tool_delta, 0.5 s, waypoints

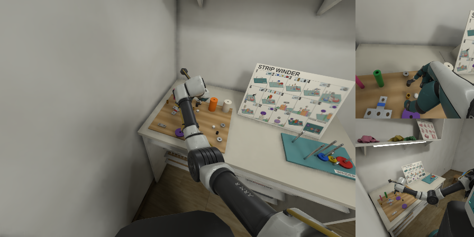R 102 493 629, -25 91 32, 79 0 61, 38, tips 15 10 124, 15 83 125, 6 44 74, -10 40 66, -21 39 59. Base. Head -8 43. Camera 598, 0 72 69, 100 -1 0

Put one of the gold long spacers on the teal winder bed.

R502502503500500500499t500500500i500500500m500500499r500500500l500500499
